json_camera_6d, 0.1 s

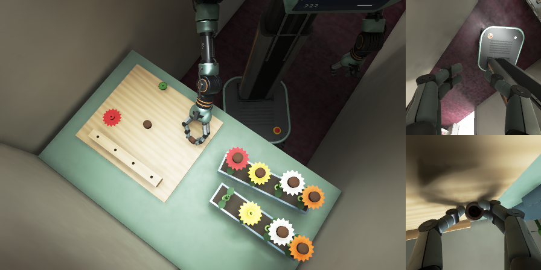R -37 11 1175, -26 82 51, 86 44 -27, 27, tips 0 -24 145, 12 17 145, -12 25 147. L 598 -271 1271, 2 26 97, -100 4 1, 39, tips 0 29 145, 12 -28 147, -12 -28 147. Base. Camera 1168, 1 -25 -97
{"right": {"position": [-0.037, 0.011, 1.175], "rotation": [0.444, -0.365, 0.818, 0.858, 0.436, -0.271], "gripper": 0.027, "thumb": [0.000, -0.024, 0.145], "index": [0.012, 0.017, 0.145], "middle": [-0.012, 0.025, 0.147]}, "left": {"position": [0.598, -0.271, 1.271], "rotation": [0.034, 0.965, -0.259, -0.999, 0.039, 0.012], "gripper": 0.039, "thumb": [0.000, 0.029, 0.145], "index": [0.012, -0.028, 0.147], "middle": [-0.012, -0.028, 0.147]}, "base": [0.000, 0.000, 0.000]}

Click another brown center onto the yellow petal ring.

{"right": {"position": [-0.037, 0.011, 1.176], "rotation": [0.443, -0.366, 0.818, 0.858, 0.436, -0.270], "gripper": 0.037, "thumb": [0.000, -0.028, 0.145], "index": [0.012, 0.026, 0.146], "middle": [-0.012, 0.028, 0.147]}, "left": {"position": [0.598, -0.271, 1.271], "rotation": [0.034, 0.965, -0.258, -0.999, 0.039, 0.012], "gripper": 0.040, "thumb": [0.000, 0.029, 0.146], "index": [0.012, -0.028, 0.147], "middle": [-0.012, -0.028, 0.147]}, "base": [0.000, 0.000, 0.000]}
